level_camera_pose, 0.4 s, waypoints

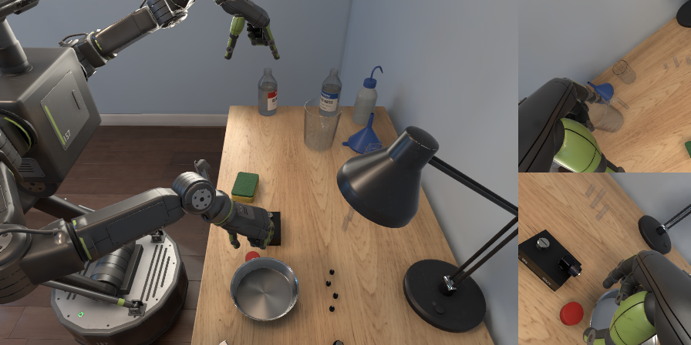R -22 636 457, 1 100 0, 98 -1 19, 37, tips 15 11 124, 15 82 125, 6 44 75, -10 40 66, -21 39 60. L -19 348 796, 0 100 0, -100 0 2, 72, tips 15 12 123, 16 -105 124, 6 -44 75, -10 -40 66, -22 -39 60. Camera 728, -1 68 73, 100 1 0
R495659364501600500598499519037t500500500i500500500m500500500r500500500l500500500 L495587449500600500400500502072t500500500i500500500m500500500r500500500l500500500

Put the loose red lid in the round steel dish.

R494672366501600500598499519029t500507500i500494500m500500499 Lm501501500l501500500
